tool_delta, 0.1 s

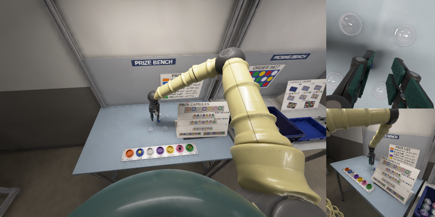R -68 726 600, 0 100 -2, -100 0 3, 32. Base. Camera 828, 0 71 70, 100 0 0

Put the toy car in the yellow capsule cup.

R458483507500498489500 B500500500
